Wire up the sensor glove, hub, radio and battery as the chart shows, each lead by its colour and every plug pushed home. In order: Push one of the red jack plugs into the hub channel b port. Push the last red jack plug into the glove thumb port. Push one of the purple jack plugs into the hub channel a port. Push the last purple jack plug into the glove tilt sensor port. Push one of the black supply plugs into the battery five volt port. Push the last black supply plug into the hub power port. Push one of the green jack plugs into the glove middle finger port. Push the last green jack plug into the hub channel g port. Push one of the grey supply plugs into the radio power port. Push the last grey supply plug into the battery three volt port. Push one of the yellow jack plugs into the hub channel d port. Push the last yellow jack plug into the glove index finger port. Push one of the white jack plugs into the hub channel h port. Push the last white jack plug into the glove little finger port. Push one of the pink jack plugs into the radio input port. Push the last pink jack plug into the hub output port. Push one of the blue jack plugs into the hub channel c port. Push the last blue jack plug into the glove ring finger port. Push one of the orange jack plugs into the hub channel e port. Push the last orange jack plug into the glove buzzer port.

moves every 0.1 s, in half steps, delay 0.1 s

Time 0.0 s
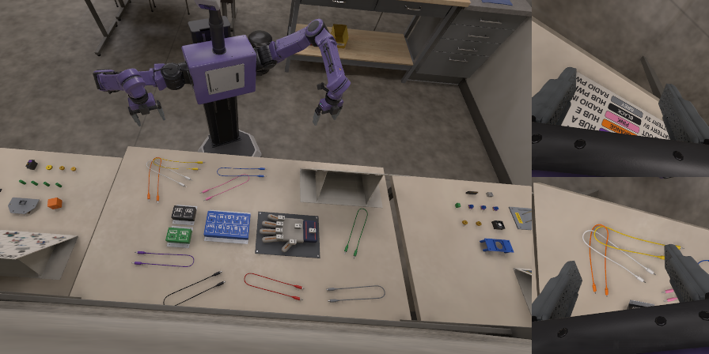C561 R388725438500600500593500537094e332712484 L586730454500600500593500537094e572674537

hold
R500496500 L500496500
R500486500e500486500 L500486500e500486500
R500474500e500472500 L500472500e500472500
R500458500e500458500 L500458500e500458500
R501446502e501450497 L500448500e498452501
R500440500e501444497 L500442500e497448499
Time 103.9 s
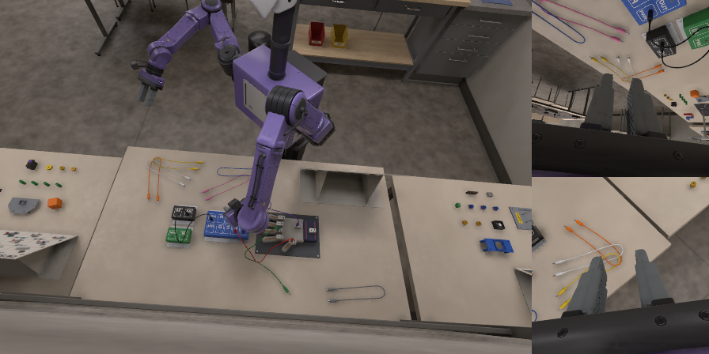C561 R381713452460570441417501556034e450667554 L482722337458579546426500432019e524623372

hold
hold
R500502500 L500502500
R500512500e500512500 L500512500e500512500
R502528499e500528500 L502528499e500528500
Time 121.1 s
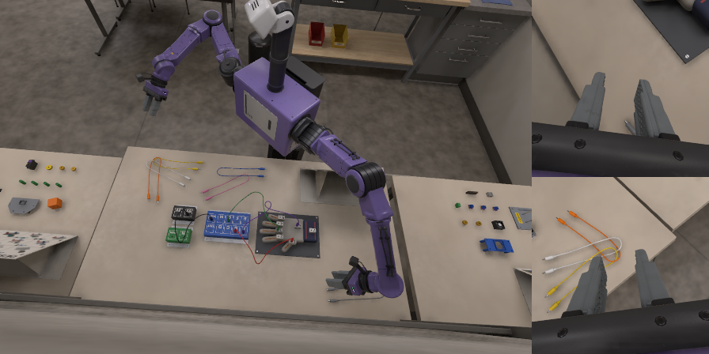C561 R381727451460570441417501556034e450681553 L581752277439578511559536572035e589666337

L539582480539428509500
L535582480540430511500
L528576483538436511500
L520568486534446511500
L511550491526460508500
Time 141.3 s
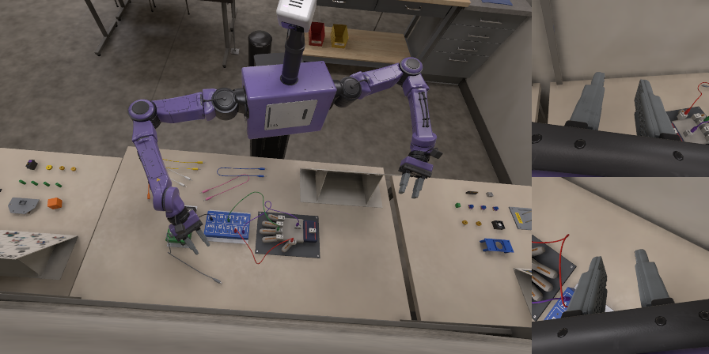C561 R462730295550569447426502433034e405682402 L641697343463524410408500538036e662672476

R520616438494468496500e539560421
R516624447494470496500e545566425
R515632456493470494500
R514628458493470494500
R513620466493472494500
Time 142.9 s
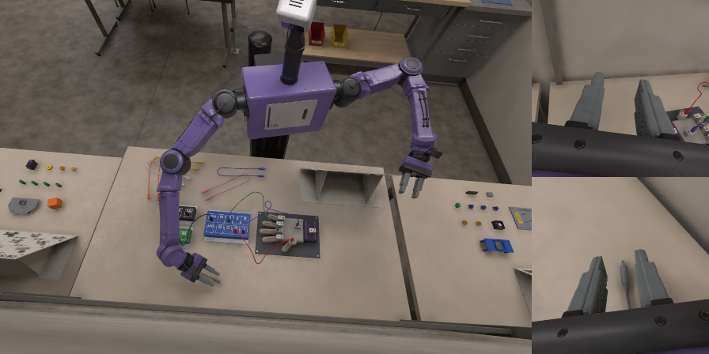C561 R468777279571561466457500410024e431709375 L641697343463524410408500538036e662673476

R506562499501502502500
R502556499
R500534500
hold
hold
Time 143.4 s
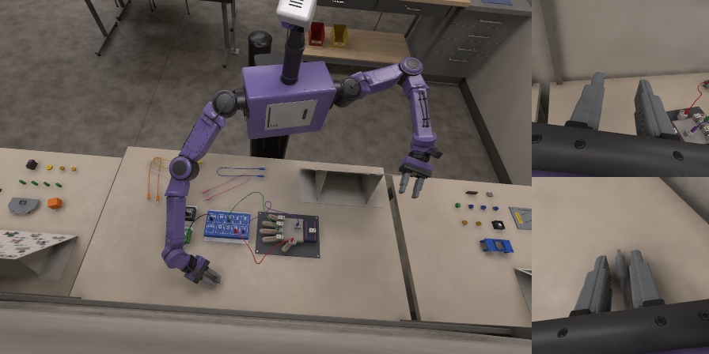C561 R469787279571562466456500410024e437714372 L641697343463524410408500538036e662673476

hold
hold
R500502500500500500476
hold
hold
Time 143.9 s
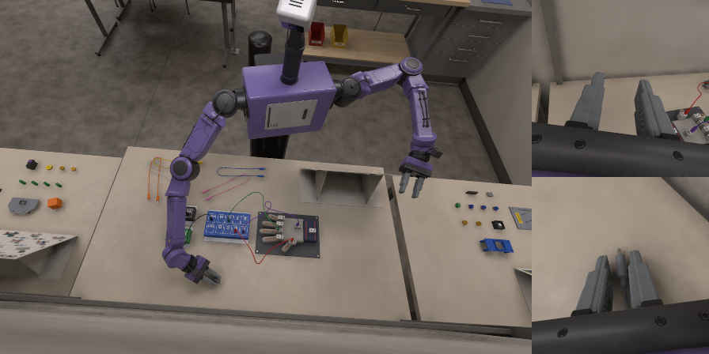C561 R469787279571562465456499410010e437714372 L641697343463524410408500538036e662673476

hold
hold
hold
R499494498
R500480500503502501500
R497456503505506498500
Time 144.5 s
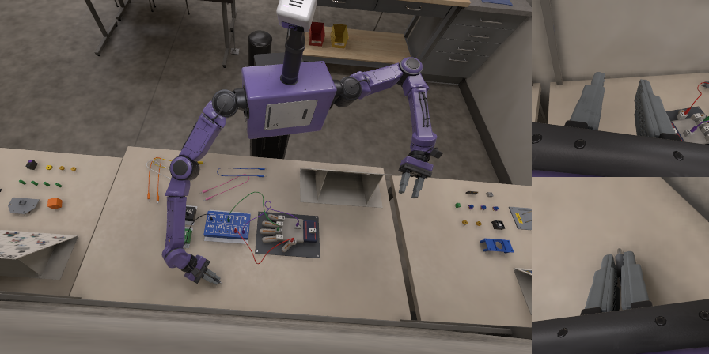C561 R469786279570562465456500410010e436713373 L641697343463524410408500538036e662673476

R492432510513512494500
R482410523524522489500
R474396534537532485500
R468390545550544480500
R464388551557550476500
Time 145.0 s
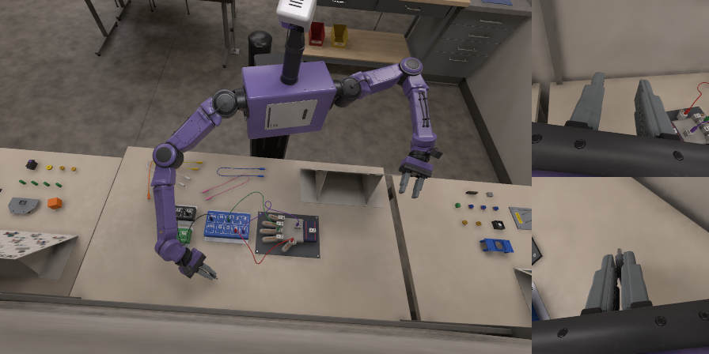C561 R465766284568564465440522423010e420700382 L641697343463524410408500538036e662673476

R461388555561556475500
R459388556561558475500
R458394558561558475500
R456400562561558475500
R450416569561560475500
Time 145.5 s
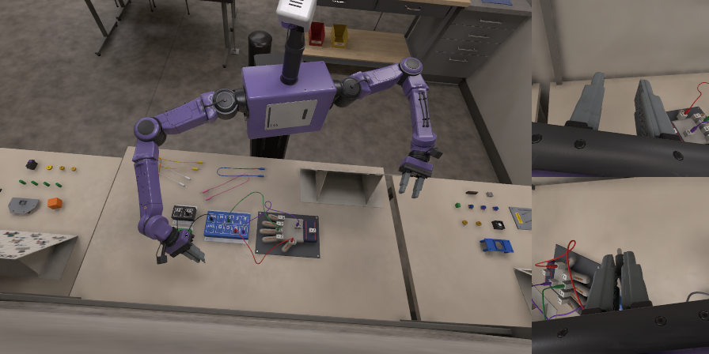C561 R455741297565568465424560476010e407685398 L641697343463524410408500538036e662673476

R444434576559560475500
R436456586558562474500
R431474595556562474500e483456593
R425488602556562474500e489452597
R422496605556562474500e497448591
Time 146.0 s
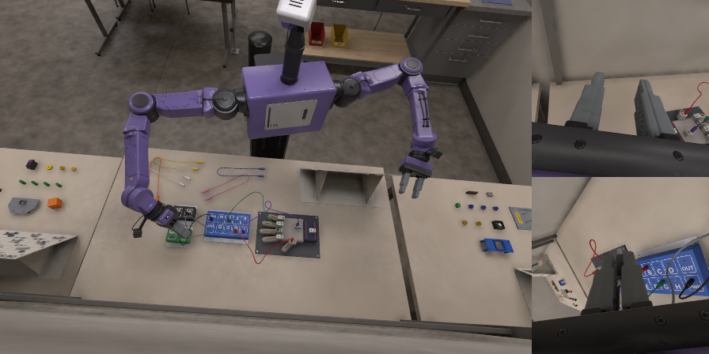C561 R441731317561571465442570542010e402675419 L641697343463524410408500538036e662673476

R421500606556564474500e504450592
R422504605555564475500e511452587
R426512599555566475500e515454572
R433526590553566476500
R444552571553566476500
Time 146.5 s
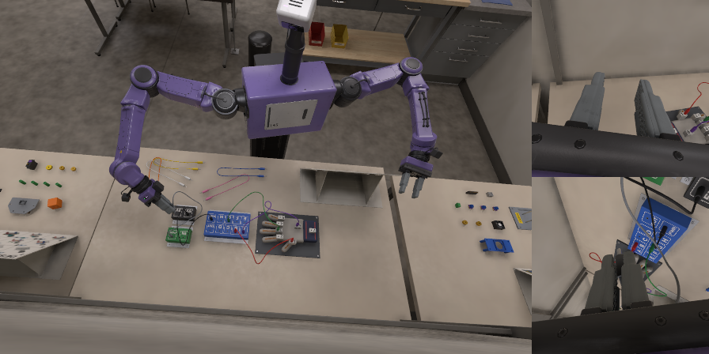C561 R424733340557574465490548587010e404664437 L641697343463524410408500538036e662673476

R459576554551566477500
R472600535549566478500
R479614522546562479500e492510468
R487616515538554483500e489518457
R492610510531544486500e489526457
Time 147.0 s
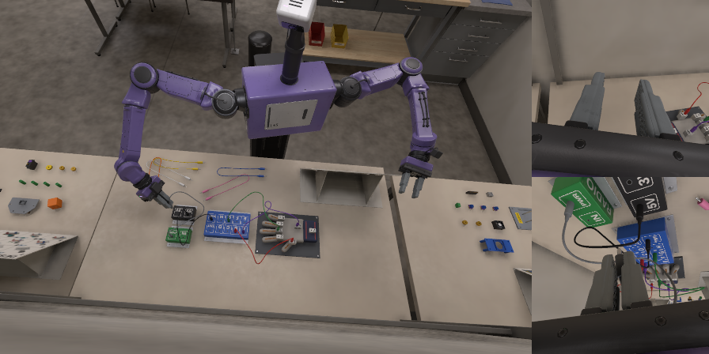C561 R417755349554577466541511591010e404665434 L641697343463524410408500538036e662673476

R494594507520532491500e491528460
R496576506513520494500
R497552503
R499532503
hold
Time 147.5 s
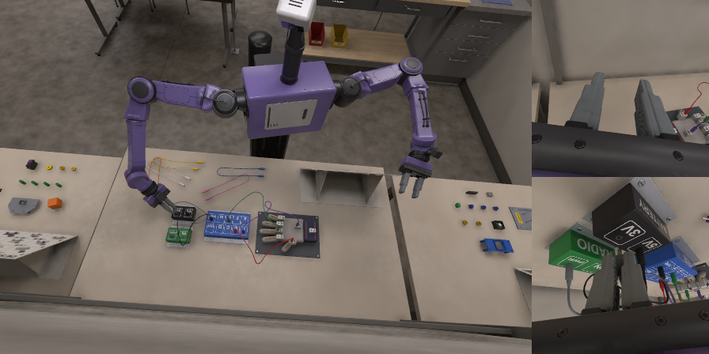C561 R416772350552578466555499583010e402671427 L641697343463524410408500538036e662672476

R500504500
hold
hold
R500500500
hold
R502500499
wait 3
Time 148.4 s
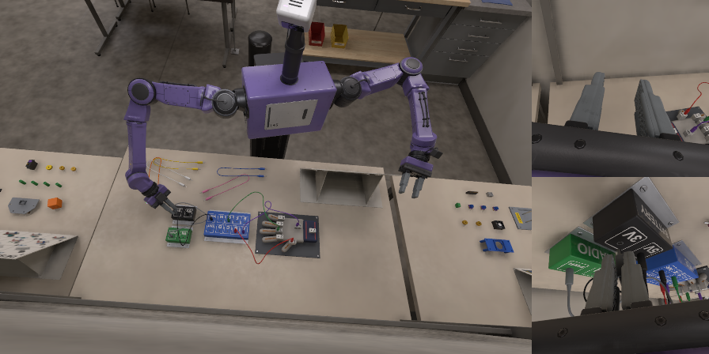C561 R416772350552578466555500584010e402671427 L641697343463524410408500538036e662672476

R501500502
hold
hold
R501502502
R503506503
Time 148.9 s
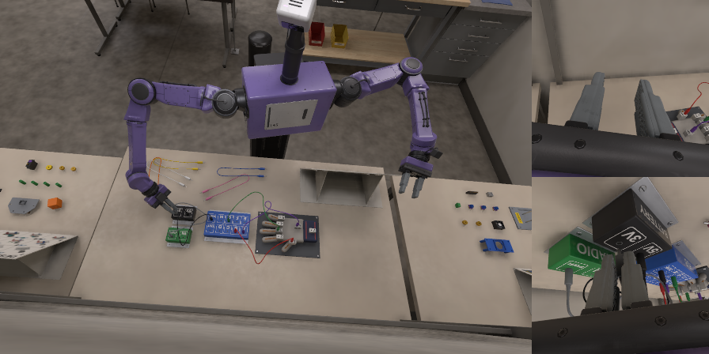C561 R417772350552578466555500584010e402671427 L641697343463524410408500538036e662672476

R503510503
R503510501
R500510500
R500510500
hold
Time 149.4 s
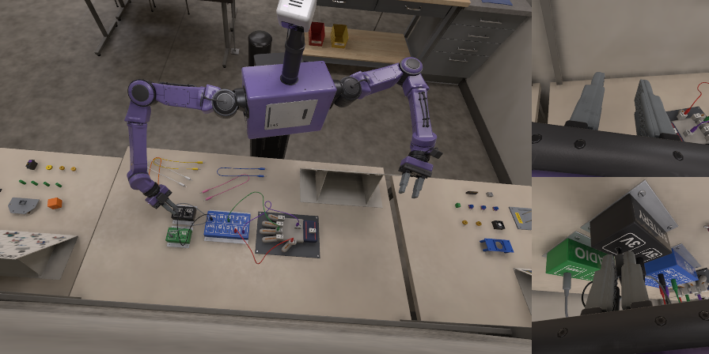C561 R417774350552578466555500583010e402672427 L641697343463524410408500538036e662672476

hold
hold
R501508502
R501514502
R501520502
R501524502503500501500
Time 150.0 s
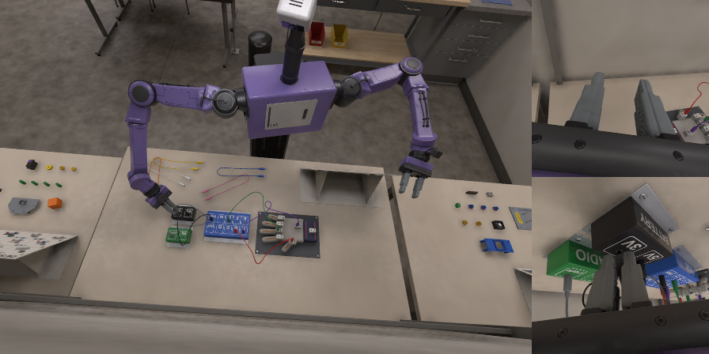C561 R417775350552578465555500583010e402673426 L641697343463524410408500538036e662672476

R501524502 L499500498
hold
R501514502
hold
hold
R501506502
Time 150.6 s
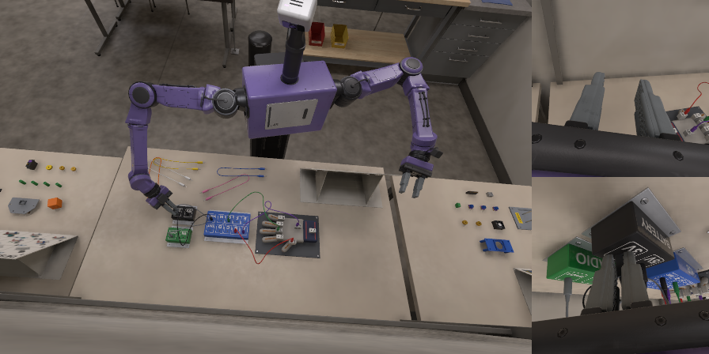C561 R417777350552578465555500583010e402674425 L642697343463524410408500538036e662673476

R501498502
R501496502
hold
hold
L501500502
